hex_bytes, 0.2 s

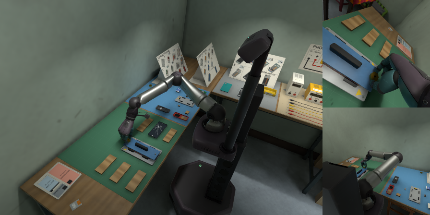R -157 965 889, 0 100 2, -44 2 -90, 10, tips 15 29 124, 15 64 125, 6 44 69, -10 40 61, -21 39 56. Base. Camera 1012, 3 62 79, 100 -5 0

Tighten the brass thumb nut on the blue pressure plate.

8017FB8008107F9B39FFF8008008008008008008018027DE8017FF7EB7F58137E4800800800
